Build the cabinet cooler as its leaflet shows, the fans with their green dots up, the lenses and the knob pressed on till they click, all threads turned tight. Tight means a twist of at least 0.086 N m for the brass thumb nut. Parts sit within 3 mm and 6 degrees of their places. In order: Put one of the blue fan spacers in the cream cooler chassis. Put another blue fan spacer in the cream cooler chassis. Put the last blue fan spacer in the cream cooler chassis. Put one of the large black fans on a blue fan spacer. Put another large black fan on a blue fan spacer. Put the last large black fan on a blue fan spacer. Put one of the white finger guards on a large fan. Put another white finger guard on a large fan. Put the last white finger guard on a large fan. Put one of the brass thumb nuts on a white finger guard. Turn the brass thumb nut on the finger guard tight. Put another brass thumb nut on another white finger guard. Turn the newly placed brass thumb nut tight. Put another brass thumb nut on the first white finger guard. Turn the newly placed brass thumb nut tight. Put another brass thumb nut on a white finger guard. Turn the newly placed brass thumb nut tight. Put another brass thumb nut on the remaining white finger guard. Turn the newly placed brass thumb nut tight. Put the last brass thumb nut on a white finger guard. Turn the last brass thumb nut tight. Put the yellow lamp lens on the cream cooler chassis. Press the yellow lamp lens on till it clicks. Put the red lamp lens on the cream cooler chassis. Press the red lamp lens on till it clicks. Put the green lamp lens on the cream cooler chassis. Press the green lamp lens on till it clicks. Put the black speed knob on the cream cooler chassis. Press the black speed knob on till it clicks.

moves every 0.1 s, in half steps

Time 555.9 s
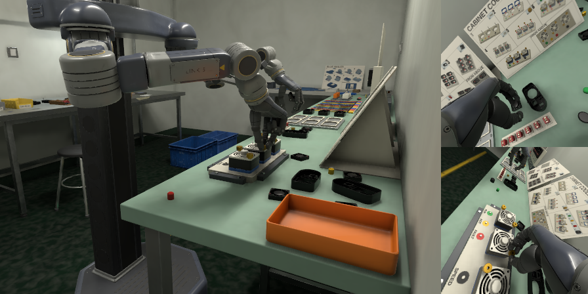C514 R527548445500600499575501566005t511537623i524557625m506558624r490540561l479539555e441503392 L567540554500600499411500547022t516472625i524435625m506435625r490460566l478460559e492512620

R499496502501576498500t506513496i499494498m500495498l500500498e487488494
R499496502501548498500t508513496r500501497l500501498
R500496500t508514495l500501498
Rt509517494i498494498m499493497r500501498
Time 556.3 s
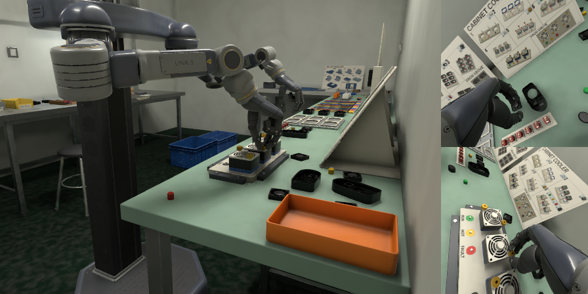C514 R528548445501600500594499535006t510536623i524556624m506558624r490540558l479540553e439501391 L568540554500600499411500546022t516472625i524435625m506435625r490460566l478460559e492512620

Rt510518494r500501498l500501498
Rt508514495i498494498m500494497r500501499l500501499
Rt502505499i500498499m500498499r500500501l500500501
Rt500499500i501500500m501501500
Rt500498500i500502500m500503500
